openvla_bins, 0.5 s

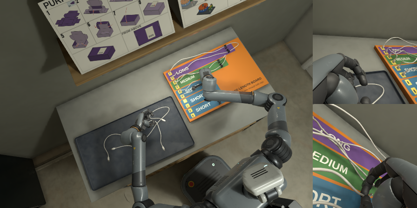R 296 -155 1556, 20 27 94, -12 -95 30, 0, tips 18 39 108, 24 50 109, 6 45 63, -14 43 56. L -15 84 1433, 79 2 62, 33 83 -45, 9, tips 17 -28 107, 26 -65 109, 6 -44 75, -13 -40 67. Base. Camera 1508, -5 -29 -96

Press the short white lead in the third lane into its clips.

131 131 128 133 142 197 0 128 128 128 128 128 128 128 128 128 128 128 128 128 128 128 128 128 128 25 128 128 128 128 128 128 128 128 128 128 128 128 128 128 128
